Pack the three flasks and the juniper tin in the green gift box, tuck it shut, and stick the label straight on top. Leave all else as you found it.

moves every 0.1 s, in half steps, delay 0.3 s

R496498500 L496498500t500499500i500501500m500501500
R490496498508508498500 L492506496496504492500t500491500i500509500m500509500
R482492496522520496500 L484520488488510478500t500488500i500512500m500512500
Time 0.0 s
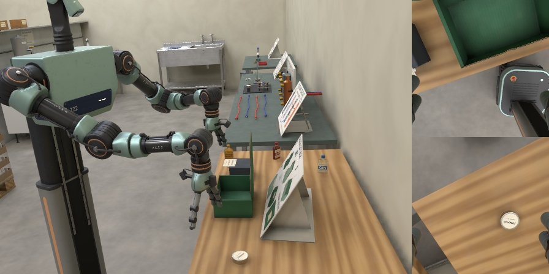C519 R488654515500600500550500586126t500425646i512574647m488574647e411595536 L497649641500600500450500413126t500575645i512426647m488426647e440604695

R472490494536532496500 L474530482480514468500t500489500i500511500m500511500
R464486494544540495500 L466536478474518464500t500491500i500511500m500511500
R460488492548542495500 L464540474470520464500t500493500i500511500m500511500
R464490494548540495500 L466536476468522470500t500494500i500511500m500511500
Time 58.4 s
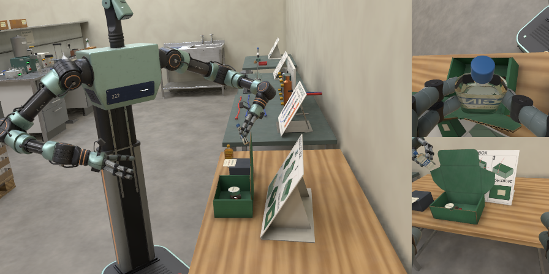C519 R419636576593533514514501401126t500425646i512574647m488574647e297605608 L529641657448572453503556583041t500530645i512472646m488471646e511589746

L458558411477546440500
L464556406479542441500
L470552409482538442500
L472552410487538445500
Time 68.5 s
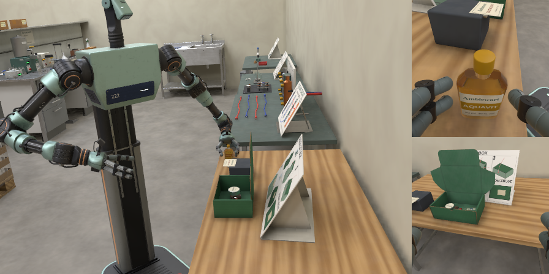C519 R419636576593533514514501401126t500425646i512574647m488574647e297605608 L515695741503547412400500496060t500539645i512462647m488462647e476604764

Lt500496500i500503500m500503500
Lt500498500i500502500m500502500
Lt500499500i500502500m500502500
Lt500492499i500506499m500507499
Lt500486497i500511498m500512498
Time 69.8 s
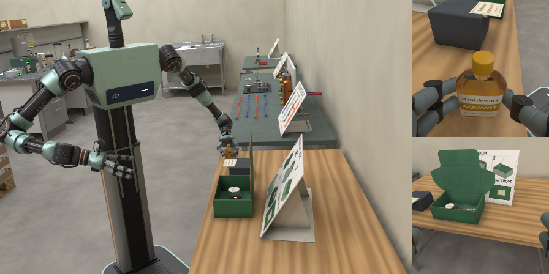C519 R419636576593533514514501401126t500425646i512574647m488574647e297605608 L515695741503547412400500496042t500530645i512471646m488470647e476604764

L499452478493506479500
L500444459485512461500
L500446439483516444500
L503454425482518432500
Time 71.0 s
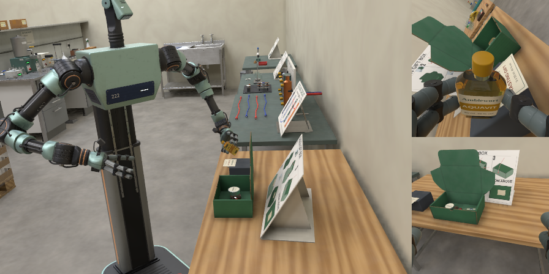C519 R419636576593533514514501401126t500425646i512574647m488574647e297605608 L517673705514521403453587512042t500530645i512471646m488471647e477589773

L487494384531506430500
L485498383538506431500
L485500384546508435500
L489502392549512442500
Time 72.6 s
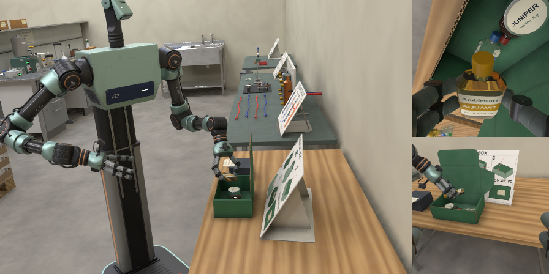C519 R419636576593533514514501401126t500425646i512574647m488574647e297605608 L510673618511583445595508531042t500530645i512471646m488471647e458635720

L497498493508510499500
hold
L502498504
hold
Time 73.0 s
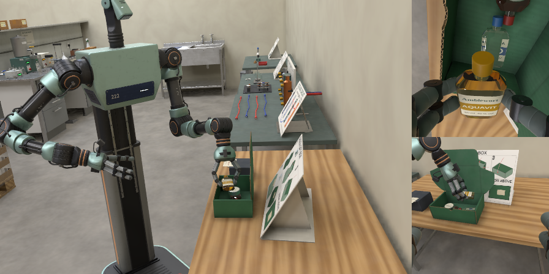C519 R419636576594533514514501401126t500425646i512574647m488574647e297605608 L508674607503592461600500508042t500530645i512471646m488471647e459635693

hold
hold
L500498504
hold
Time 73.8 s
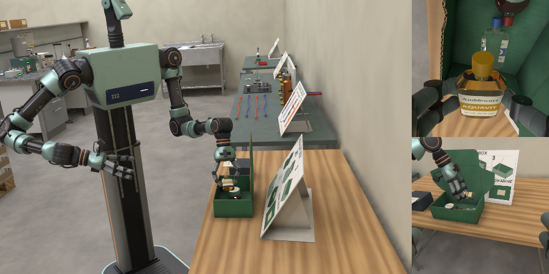C519 R419636576594533514514501401126t500425646i512574647m488574647e297605608 L508674608503592461600500507042t500530645i512471646m488471647e459635693

L520544502
L522556501498498501500
L518564501
L510558502
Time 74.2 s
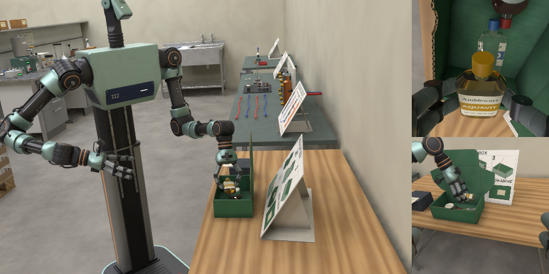C519 R419636576594533514514501401126t500425646i512574647m488574647e297605608 L510678608503592461600500507042t500530645i512471646m488471647e461635693

L503542503499500498500
L501528502
L499516503
L499510503
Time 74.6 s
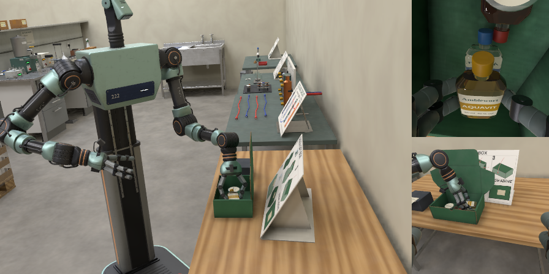C519 R419636576593533514514501401126t500425646i512574647m488574647e297605608 L514692608503592461600501508042t500530645i512471646m488471647e464635694

L501504502
hold
hold
L499498503
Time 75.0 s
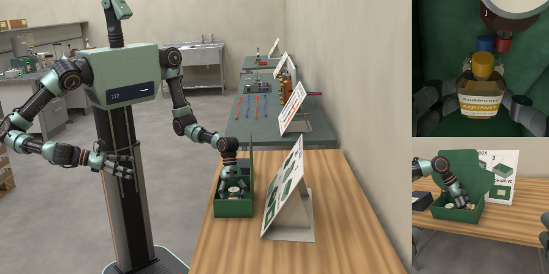C519 R419636576593533514514501401126t500425646i512574647m488574647e297605608 L514696607503592461600500508042t500530645i512471646m488471647e463635693

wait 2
Lt500492498i500506499m500507499
Lt500499500i500501500m500501500
Lt500502500i500498500m500498500
Lt500503500i500497500m500497500
Lt500503500i500496500m500496500
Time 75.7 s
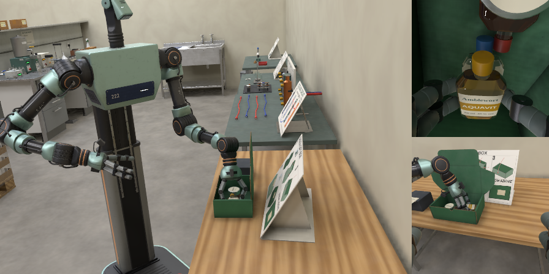C519 R419636576594533514514501401126t500425646i512574647m488574647e297605608 L514696607503592461600500508042t500530645i512471646m488470647e463635693

Lt500505500i500494500m500495500
hold
Li500497500
hold
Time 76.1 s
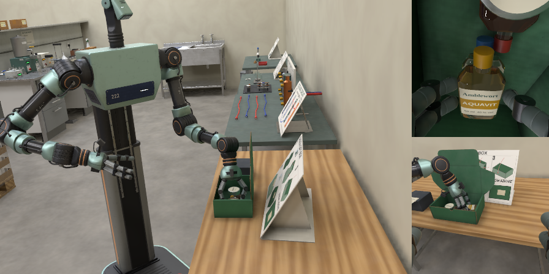C519 R419636576594533514514501401126t500425646i512574647m488574647e297605608 L514696608503592461600500508048t500533645i512468647m488468647e463635693

hold
L501494502
L499484503
L496458502
L490426502
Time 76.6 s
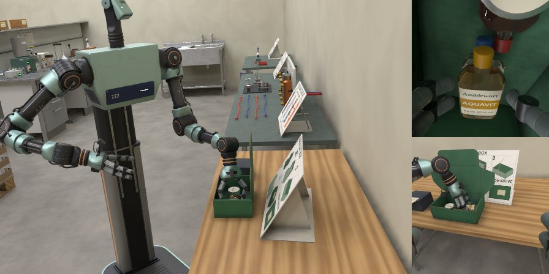C519 R419636576593533514514501401126t500425646i512574647m488574647e297605608 L514696607503592461600500508056t500537645i512464647m488464647e463635693

L479406502500496504500t500492500i500508500m500509500
L468404501499490513500t500488500i500512500m500512500
L468408492497476528500t500488500i500512500m500512500
L478414479496456547500t500488500i500512500m500512500
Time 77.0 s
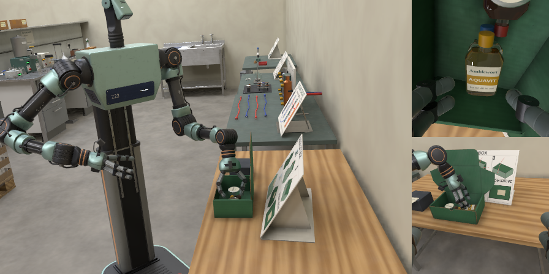C519 R419636576593533514514501401126t500425646i512574647m488574647e297605608 L513687607503592460600500508056t500537645i512464647m488464647e463635694

L486420473496444561500t500497499i500502499m500503499
L487422471495440565500t500493498i500506499m500506499
L487424471498440566500t500499500i500501500m500501500
L485422470498440566500t500494499i500505499m500505499
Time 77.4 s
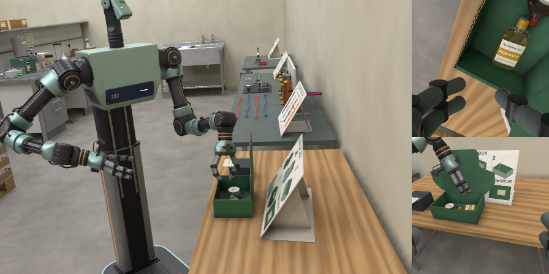C519 R418636576594532514514501401126t500425646i512574647m488574647e297605608 L506664604490590457591526532028t500523646i512477647m488478647e465634691

L486432473499448559500t500500501i500502500m500502500
L490444481499460548500t500498500i500502500m500503500
L494466487498474531500t500493498i500506499m500506499
L498486496t500499500i500500501m500501500
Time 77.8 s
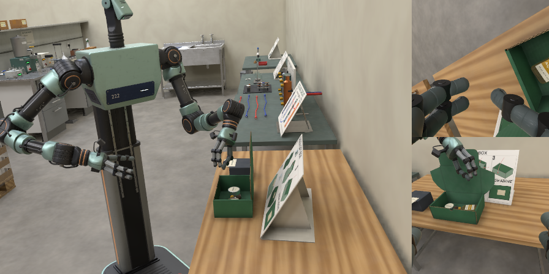C519 R419636576593533514514501401126t500425646i512574647m488574647e297605608 L503648597470579446547561563021t500519645i512480646m488481646e475631688

Lt500494498i500504499m500504499
Lt500504502i500498501m500497501
hold
hold
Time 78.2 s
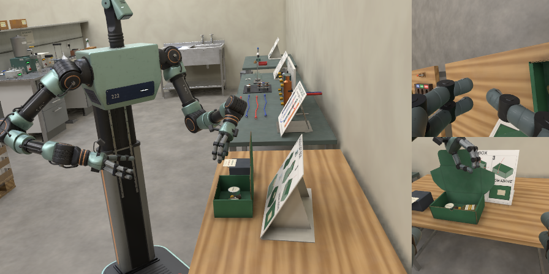C519 R419636576593533514514501401126t500425646i512574647m488574647e297605608 L502642594465572441524568569014t500516644i512483646m488485646e479630688

hold
Lt500501500 B500497506
B500493516
B500488528
B501483538
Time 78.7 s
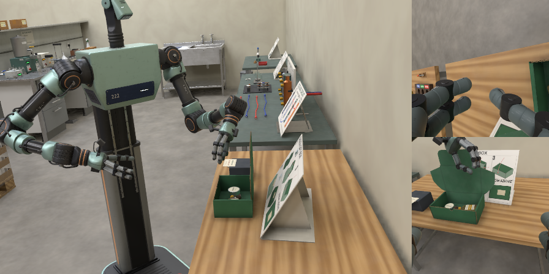C519 R419636576593533514514501401126t500425646i512574647m488574647e297605608 L502642594465572441525568569019t500519646i512482646m488482647e479630689

B501478549
B501475557
B502473563
B502470569
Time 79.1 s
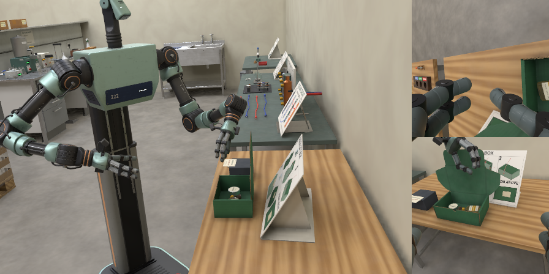C519 R423636576592533521522501402126t500425646i512574647m488574647e299605598 L505642601469572438519569570020t500519646i512482646m488482647e474630692

B502468575
B503466578
B503467576
B503466578
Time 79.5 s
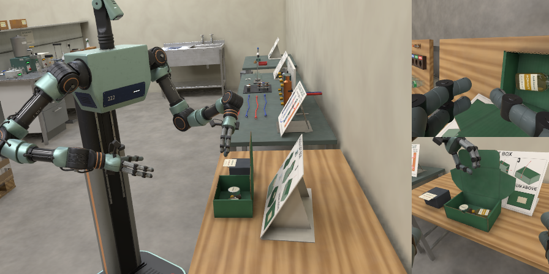C519 R434636575586533538540501408126t500425646i512574647m488574647e308605573 L509642615482572433506569573020t500519646i512482646m488482647e462630699

B502468575
B502470569
B502472563
B501476556
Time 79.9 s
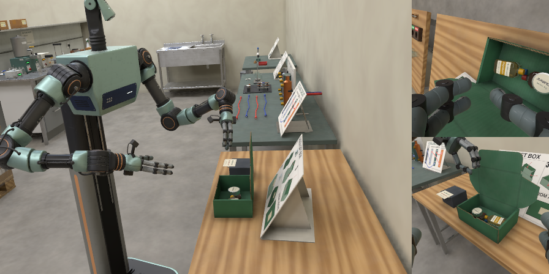C519 R448636577575533558561501421126t500425646i512574647m488574647e325605546 L511642634498572431488568572020t500519646i512482646m488482647e446630705

B501480546
B501484537
B500489525
B500494514
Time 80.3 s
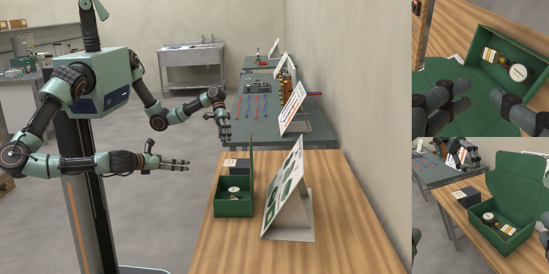C519 R458636581562532571575501434126t500425646i512574647m488574647e344605527 L509642649511572432475568568020t500519646i512482646m488482647e431630706

hold
hold
hold
hold
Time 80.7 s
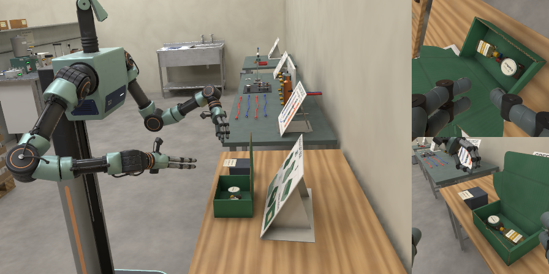C519 R462636583556532576580501440126t500425646i512574647m488574647e353605520 L508642655517572433469568566020t500519646i512482646m488482647e425630706

hold
R520498499501498496500t500503500i500497500m500497500 L514496501490490513500
R546498499500496494500t500512500i500488500m500488500 L533492503480478529500
R574498499501496492500 L554490505469468546500
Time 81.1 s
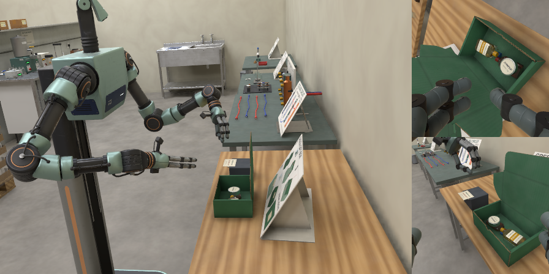C519 R462636584556533576580501440126t500425646i512574647m488574647e353605520 L508642656517572433469568566020t500519646i512482646m488482647e425630706

R593500499501494492500t500510500i500489500m500489500 L567488505462460558500
R601500500499490493500t500507499i500490499m500490499 L571486505457454565500
R601498500499490493500t500506500i500489500m500489500 L570486502455454564500
R601496500498490495500t500506500i500489500m500489500 L567486494455454564500
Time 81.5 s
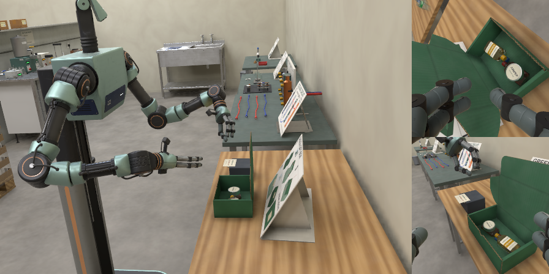C519 R472636583556529578581499442112t500434646i512564647m488564647e360617530 L515640655513565426446568550020t500519646i512482646m488482647e432626708

R599496501497490497500t500506500i500488500m500488500 L560486490458456563500
R597496500494492498500t500507500i500488500m500488500 L546488482467466551500
R601496500494492498500t500508500i500488500m500488500 L534490479476478538500
R601496500494492498500t500509500i500488500m500488500 L516492487487488521500
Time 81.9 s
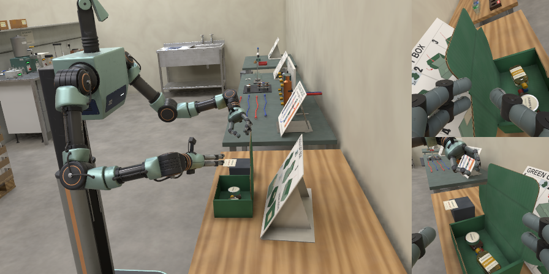C519 R492636583552527581585495448095t500442646i512554647m488554647e386628544 L529638655513547413412545511020t500519646i512482647m488482647e443619709

R597496500494492500500t500509500i500488500m500488500 L503496497
R577496503494496500500t500509500i500488500m500488500 L497498501
R553494502494498500500t500509500i500488500m500488500
R525496502t500511500i500488500m500488500
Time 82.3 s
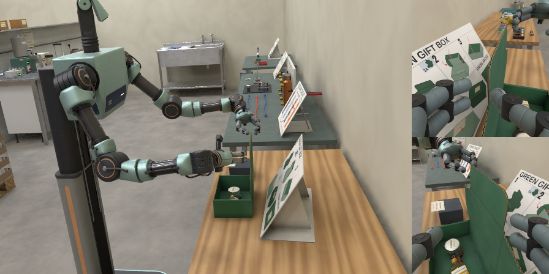C519 R517636583545528585589491455071t500451646i512539647m488539647e413623552 L539635651519532407402510483020t500519646i512482647m488482647e448615707

R504498500t500512500i500493500m500493500
Rt500512500i500494500m500494500
Rt500513500i500496500m500496500
Rt500507500i500499500m500499500
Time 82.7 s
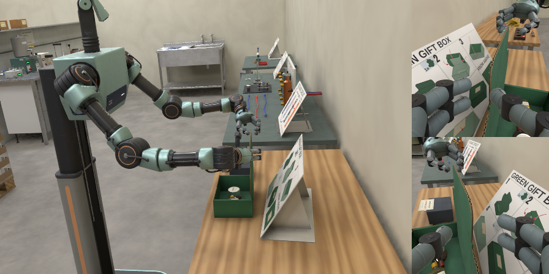C519 R530635584542531585590490459046t500462646i512525647m488525647e428615555 L539635652519532407402510483020t500519646i512482647m488482647e448616707

Rt500508498i500492498m500492498
Rt500504500i500499500m500499500
R498498506t500509497i500493498m500493498 L496498494
R499500514t500500501i500502501m500502501 L494500487
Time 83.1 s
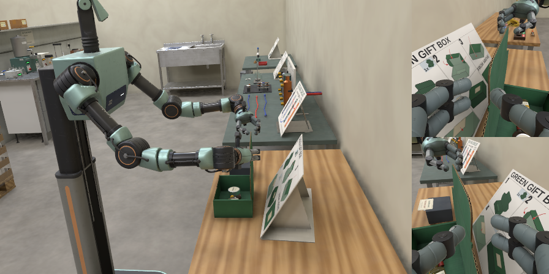C519 R530636584543531585590490458026t500476646i512519647m488519647e428615555 L539635651519532407402510483020t500519646i512482647m488482647e448615707

R500502526t500501500 L494502478499500497500
R502502533 L492504471
R504502534i500502500m500502500 L493506469
R502504533 L493506469
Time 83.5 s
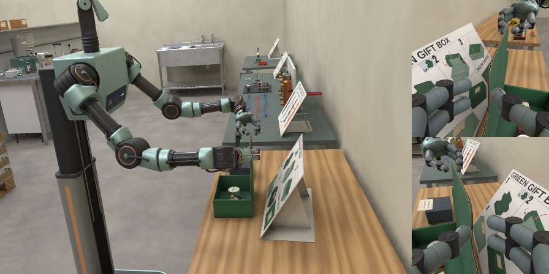C519 R530636585543531585590490458015t500482644i512515646m488515646e428615556 L539636650519532407402510483020t500519646i512482647m488482647e448616706

R500504526 L493502474
R501502520 L493500480
R499500513 L496500490
hold
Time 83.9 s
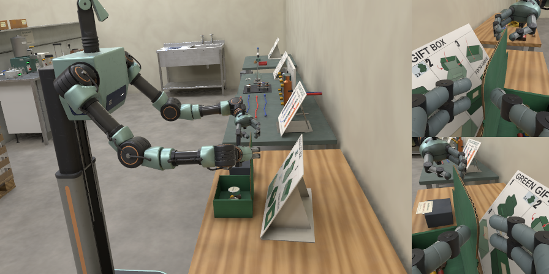C519 R532637592543531585590490458020t500481645i512518647m488518647e428616560 L538637644520531407402511483020t500519646i512482647m488482647e447617702

hold
hold
hold
hold
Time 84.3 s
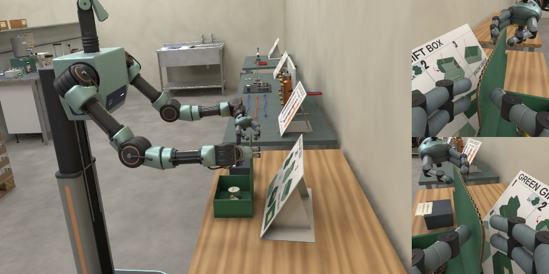C519 R532638595543531585590490458020t500481645i512518646m488518646e429617562 L538638641520531407402511483020t500519646i512482647m488482647e446617700

L494496500
hold
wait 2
Rt500504500i500495500m500495500 Lt500495500i500505500m500505500
hold
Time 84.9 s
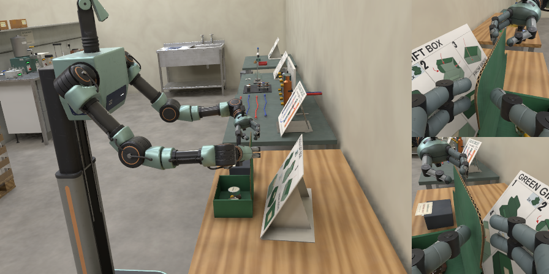C519 R532638595543531585590490458020t500481645i512518646m488518646e429617562 L537638641520531407402511483020t500519646i512482647m488482647e446618700

Lt500495500i500505500m500505500
Rt500504500i500495500m500495500 Lt500495500i500505500m500505500
Rt500504500i500495500m500495500 Lt500495500i500505500m500505500
Ri500495500m500495500 Lt500495500i500505500m500505500
Rt500504500i500495500m500495500 Lt500495500i500505500m500505500
